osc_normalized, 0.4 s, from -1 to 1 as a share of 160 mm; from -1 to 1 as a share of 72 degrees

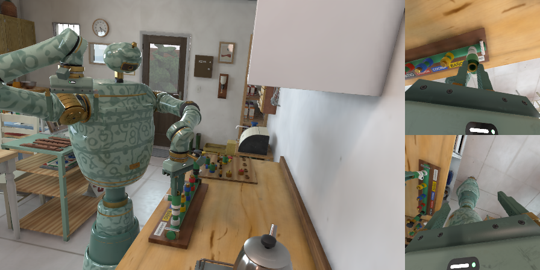R 252 -331 442, 0 0 -100, -50 -87 0, 110. L 489 -100 189, 0 1 -100, -5 -100 -1, 22. Base. Camera 999 -735 619, -53 80 -26, 82 57 8

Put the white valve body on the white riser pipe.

[0.000, 0.000, 0.000, 0.000, 0.000, 0.000, -1.00, -0.002, 0.000, -0.080, 0.000, 0.000, 0.000, 1.00, 0.000, 0.000, 0.000]
